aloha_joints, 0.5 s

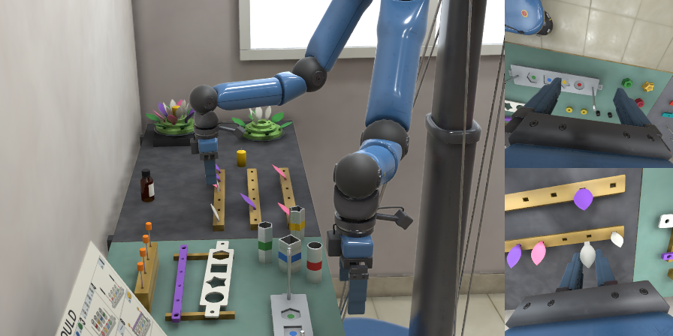R joints -25 25 67 1 -95 22, 528 2 938, -5 0 -100, -6 100 0, 25. L joints 70 28 80 0 -108 -70, 255 699 1028, 0 0 -100, 0 100 0, 94. Torso joints 831. Base. Camera 446 1746 1729, -2 -92 -40, -100 2 -1
[1.223, 0.481, 1.400, 0.000, -1.881, -1.223, 1.00, -0.444, 0.444, 1.175, 0.018, -1.663, 0.386, 0.27, 0.831, 0.000, 0.000, 0.000]

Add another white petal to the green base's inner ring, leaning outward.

[1.223, 0.480, 1.402, 0.000, -1.882, -1.223, 1.00, -0.280, 0.257, 1.604, -0.003, -1.888, -0.139, 0.24, 0.831, 0.000, 0.000, 0.000]
